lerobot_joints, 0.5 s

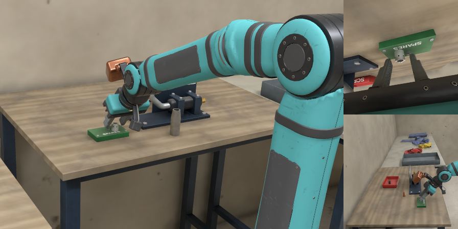R joints 4 -8 122 0 24 0, 689 -44 879, 65 -4 -75, 7 100 0, 38. Camera -413 630 1392, 73 -58 -35, -60 -80 7
{"j1.pos": 4.0, "j2.pos": -7.9, "j3.pos": 122.3, "j4.pos": 0.2, "j5.pos": 24.5, "j6.pos": -0.1, "grip.pos": 35}

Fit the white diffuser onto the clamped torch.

{"j1.pos": 3.9, "j2.pos": -8.0, "j3.pos": 122.3, "j4.pos": 0.1, "j5.pos": 24.7, "j6.pos": 0.0, "grip.pos": 11}
